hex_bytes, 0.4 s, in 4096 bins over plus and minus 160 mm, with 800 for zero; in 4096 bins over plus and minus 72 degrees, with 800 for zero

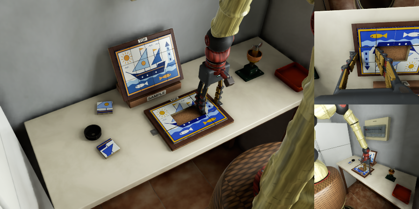R 187 810 798, 0 100 0, -87 0 -50, 61. Camera 1663, 0 72 70, 100 0 0

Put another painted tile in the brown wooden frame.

7B4A486A77FF7FF74C7C8
